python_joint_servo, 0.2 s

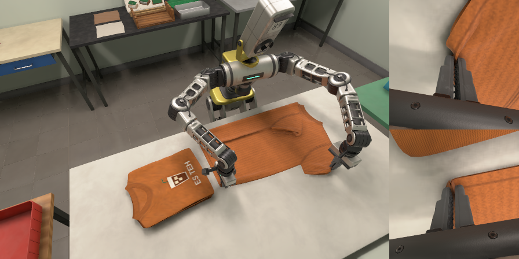R joints 105 47 -116 80 -78 76 -66, 522 -308 19, 2 0 -100, -100 -9 -2, 5. L joints 100 21 -115 51 110 -79 -59, 602 208 31, 3 0 -100, -100 -9 -3, 4. Torso joints 289. Base. Camera 882 -515 912, -61 15 -78, 28 96 -4
right.servo_j([1.828, 0.820, -2.030, 1.392, -1.359, 1.321, -1.151])
right.gripper.move(0.005)
left.servo_j([1.745, 0.370, -2.007, 0.883, 1.924, -1.372, -1.035])
left.gripper.move(0.004)
torso.move(0.289)
base.move(0.000, 0.000, 0.000)

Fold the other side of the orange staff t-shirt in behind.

right.servo_j([1.848, 0.844, -2.025, 1.430, -1.373, 1.315, -1.134])
right.gripper.move(0.004)
left.servo_j([1.800, 0.418, -1.998, 0.984, 1.904, -1.369, -0.983])
